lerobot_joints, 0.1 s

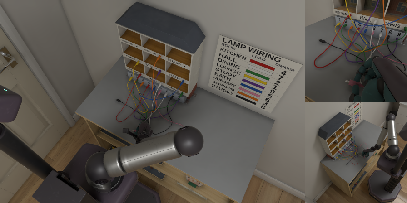R joints 52 67 31 137 -30 -35 -9, 362 74 27, -4 50 -87, 100 9 0, 0, tips 17 35 106, 20 56 108, 6 44 64, -10 41 58, -22 41 52. Torso joints 734. Base. Camera -88 -370 1327, 43 30 -85, 51 -86 -5
{"j1.pos": 51.6, "j2.pos": 67.2, "j3.pos": 31.3, "j4.pos": 137.4, "j5.pos": -30.2, "j6.pos": -34.9, "j7.pos": -8.7, "grip.pos": 0, "thumb_x.pos": 17.1, "thumb_y.pos": 34.8, "thumb_z.pos": 105.9, "index_x.pos": 19.8, "index_y.pos": 55.9, "index_z.pos": 108.2, "middle_x.pos": 6.4, "middle_y.pos": 44.0, "middle_z.pos": 64.2, "ring_x.pos": -9.9, "ring_y.pos": 40.8, "ring_z.pos": 57.5, "little_x.pos": -21.6, "little_y.pos": 41.2, "little_z.pos": 51.8, "t1.pos": 734.4, "forward.pos": 0.0, "left.pos": 0.0, "turn_left.pos": 0.0}

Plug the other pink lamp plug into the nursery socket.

{"j1.pos": 50.3, "j2.pos": 64.6, "j3.pos": 32.9, "j4.pos": 138.5, "j5.pos": -25.9, "j6.pos": -36.1, "j7.pos": -7.5, "grip.pos": 0, "thumb_x.pos": 18.3, "thumb_y.pos": 43.3, "thumb_z.pos": 101.1, "index_x.pos": 20.7, "index_y.pos": 47.1, "index_z.pos": 102.5, "middle_x.pos": 6.3, "middle_y.pos": 45.0, "middle_z.pos": 62.9, "ring_x.pos": -9.9, "ring_y.pos": 41.6, "ring_z.pos": 55.9, "little_x.pos": -21.3, "little_y.pos": 41.3, "little_z.pos": 51.6, "t1.pos": 734.6, "forward.pos": 0.0, "left.pos": 0.0, "turn_left.pos": 0.0}
